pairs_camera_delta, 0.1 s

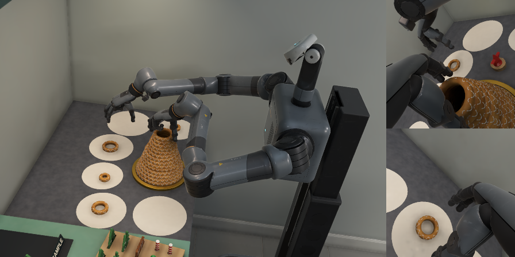R -310 -41 1892, -10 81 57, -99 -3 -13, 86, tips 16 -4 123, 28 98 125, 6 99 124, -13 40 67. L -116 17 1763, -11 81 57, 82 40 -41, 93, tips 17 8 123, 29 -101 125, 6 -102 124, -13 -41 63. Base. Camera 1233, 11 -82 -57

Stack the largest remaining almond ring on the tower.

R: position x=-6 y=+8 z=+5 grip=-1 thumb thumb_x=+0 thumb_y=+0 thumb_z=+0 index index_x=+0 index_y=+0 index_z=+0 middle middle_x=+0 middle_y=+0 middle_z=+0 ring ring_x=+0 ring_y=+0 ring_z=+0 | L: position x=+0 y=-10 z=-9 grip=-1 thumb thumb_x=+0 thumb_y=+0 thumb_z=+0 index index_x=+0 index_y=+1 index_z=+0 middle middle_x=+0 middle_y=+0 middle_z=+0 ring ring_x=+0 ring_y=+0 ring_z=+3 | base forward=+0 left=+0 turn_left=+0.0
